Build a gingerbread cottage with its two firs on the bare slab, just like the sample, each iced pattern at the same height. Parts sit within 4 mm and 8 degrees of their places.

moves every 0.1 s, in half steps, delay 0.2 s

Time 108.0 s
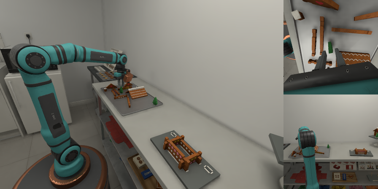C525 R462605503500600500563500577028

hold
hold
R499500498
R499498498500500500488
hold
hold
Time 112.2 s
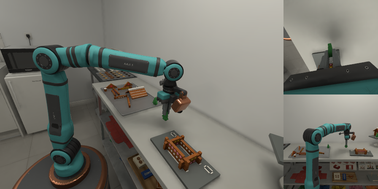C525 R540594389500600501586500551011

R534546448
R515538476498504499500
R503522490
hold
hold
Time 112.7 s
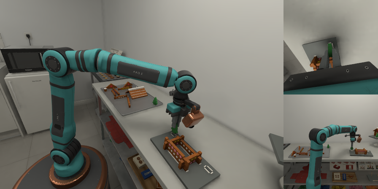C525 R548602376500600500589500546011

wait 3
R497498501
hold
hold
R496502500500498500500
R496506500
R496508500502498501500
R497508501
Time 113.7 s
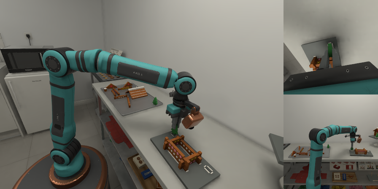C525 R548603376500600500589500546011

R498506499
R498506499
R498506499
R497508501
hold
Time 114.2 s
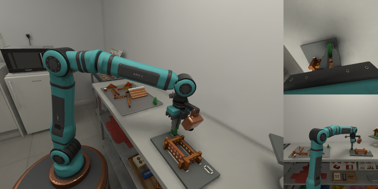C525 R548605376500600501588500547011

hold
hold
R498500499500500500513
hold
hold
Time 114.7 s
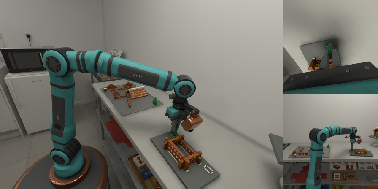C525 R548607376500600501588500547011

hold
R496478500
R497448501
R486418513498500499500
R470406536498498499500
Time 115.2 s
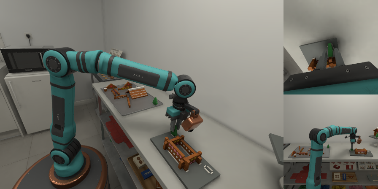C525 R548606376500600501588500547024

R448418565498498499494
R427446590500498500500
R416472607
R409490615502498501500
R406496615
